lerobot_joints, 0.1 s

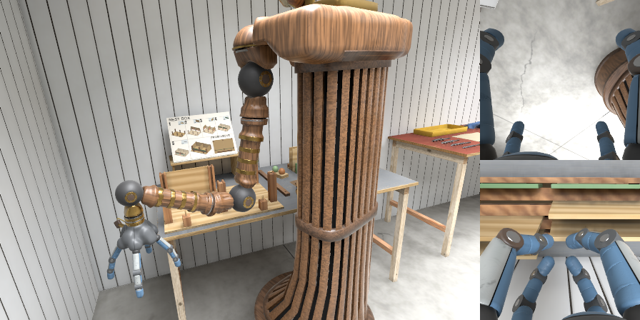R joints 93 84 -104 91 84 -77 -25, 497 -734 235, -1 1 -100, 91 41 0, 33, tips 0 -27 179, 26 0 178, 0 26 179, -26 0 178. L joints 85 6 -4 107 1 -114 73, 160 719 80, 0 0 -100, 89 -45 0, 195, tips 0 110 179, 110 0 179, 0 -110 179, -110 0 179. Torso joints 455. Base. Camera -666 903 683, 76 -58 -30, -62 -78 -7
{"right_j1.pos": 93.0, "right_j2.pos": 84.3, "right_j3.pos": -103.5, "right_j4.pos": 90.6, "right_j5.pos": 84.5, "right_j6.pos": -77.0, "right_j7.pos": -25.3, "right_grip.pos": 17, "right_thumb_x.pos": 0.0, "right_thumb_y.pos": -26.6, "right_thumb_z.pos": 178.6, "right_index_x.pos": 25.9, "right_index_y.pos": -0.3, "right_index_z.pos": 178.2, "right_middle_x.pos": -0.1, "right_middle_y.pos": 26.3, "right_middle_z.pos": 178.5, "right_ring_x.pos": -26.2, "right_ring_y.pos": 0.0, "right_ring_z.pos": 178.2, "left_j1.pos": 84.7, "left_j2.pos": 6.4, "left_j3.pos": -4.4, "left_j4.pos": 107.5, "left_j5.pos": 0.6, "left_j6.pos": -113.7, "left_j7.pos": 72.9, "left_grip.pos": 100, "left_thumb_x.pos": 0.0, "left_thumb_y.pos": 109.7, "left_thumb_z.pos": 178.9, "left_index_x.pos": 109.8, "left_index_y.pos": 0.0, "left_index_z.pos": 178.8, "left_middle_x.pos": 0.0, "left_middle_y.pos": -109.8, "left_middle_z.pos": 178.8, "left_ring_x.pos": -109.8, "left_ring_y.pos": 0.0, "left_ring_z.pos": 178.8, "t1.pos": 455.2, "forward.pos": 0.0, "left.pos": 0.0, "turn_left.pos": 0.0}

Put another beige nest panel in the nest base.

{"right_j1.pos": 92.5, "right_j2.pos": 83.8, "right_j3.pos": -102.7, "right_j4.pos": 82.6, "right_j5.pos": 85.3, "right_j6.pos": -76.9, "right_j7.pos": -32.7, "right_grip.pos": 17, "right_thumb_x.pos": 0.0, "right_thumb_y.pos": -27.0, "right_thumb_z.pos": 178.3, "right_index_x.pos": 26.0, "right_index_y.pos": -0.3, "right_index_z.pos": 178.2, "right_middle_x.pos": 0.2, "right_middle_y.pos": 26.8, "right_middle_z.pos": 178.4, "right_ring_x.pos": -26.1, "right_ring_y.pos": 0.0, "right_ring_z.pos": 178.2, "left_j1.pos": 84.7, "left_j2.pos": 6.3, "left_j3.pos": -4.4, "left_j4.pos": 107.4, "left_j5.pos": 0.6, "left_j6.pos": -113.6, "left_j7.pos": 72.9, "left_grip.pos": 100, "left_thumb_x.pos": 0.0, "left_thumb_y.pos": 109.7, "left_thumb_z.pos": 178.9, "left_index_x.pos": 109.8, "left_index_y.pos": 0.0, "left_index_z.pos": 178.8, "left_middle_x.pos": 0.0, "left_middle_y.pos": -109.8, "left_middle_z.pos": 178.8, "left_ring_x.pos": -109.8, "left_ring_y.pos": 0.0, "left_ring_z.pos": 178.8, "t1.pos": 456.0, "forward.pos": 0.0, "left.pos": 0.0, "turn_left.pos": 0.0}
